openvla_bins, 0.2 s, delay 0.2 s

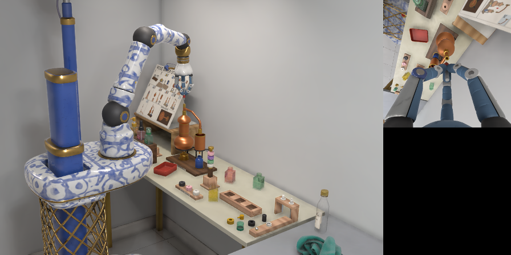R -36 -173 2473, 3 94 35, 81 -22 54, 1, tips 0 -9 146, 7 3 146, -8 4 146. Base. Camera 996, 1 -95 -32

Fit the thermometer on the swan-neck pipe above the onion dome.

128 128 128 128 128 128 0 128 128 128 128 129 128 127 127 128 128 128 128
